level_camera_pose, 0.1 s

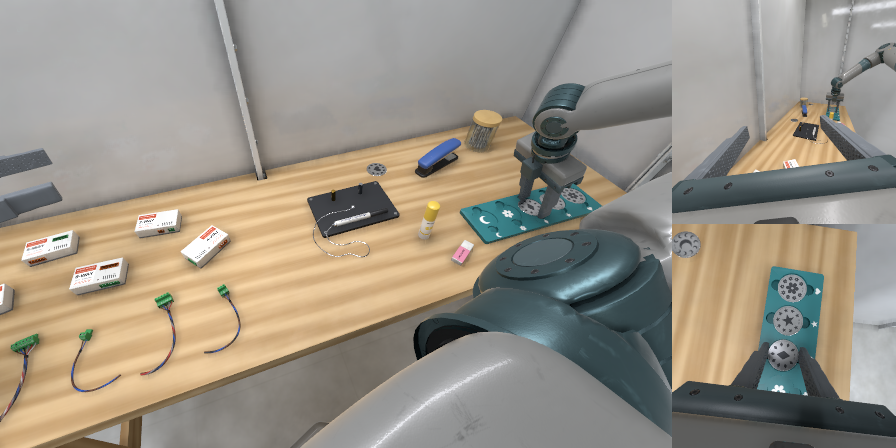R 466 506 510, 32 94 10, 31 0 -95, 53. L -401 268 325, 75 11 65, 66 -16 -74, 128. Base. Camera 527, 0 75 66, 100 0 0
R617626377532594510531500405053 L400567331575511565566484426128 B500500500

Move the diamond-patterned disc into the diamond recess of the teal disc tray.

R617627377532594510531500405068
